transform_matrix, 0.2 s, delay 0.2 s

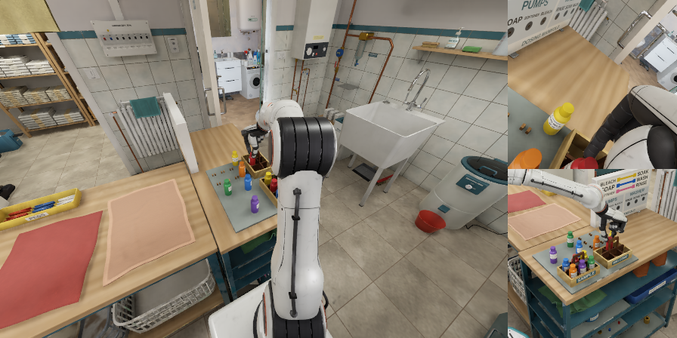R 701 -227 122, 1 -1 -100, 100 0 1, 7, tips 22 46 176, 23 84 178, 10 64 89, -15 61 80, -31 59 72. Base. Camera 17 116 670, 67 -35 -65, -46 -89 0
matrix: 0.000 1.000 0.008 0.701 1.000 0.000 -0.014 -0.227 -0.014 0.008 -1.000 0.122; gripper: 0.007; thumb: 0.022 0.046 0.176; index: 0.023 0.084 0.178; middle: 0.010 0.064 0.089; ring: -0.015 0.061 0.080; little: -0.031 0.059 0.072
base: 0.000 0.000 0.000

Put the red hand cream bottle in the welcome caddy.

matrix: 0.000 1.000 0.011 0.701 1.000 0.000 -0.016 -0.228 -0.016 0.011 -1.000 0.107; gripper: 0.000; thumb: 0.023 0.057 0.173; index: 0.024 0.073 0.174
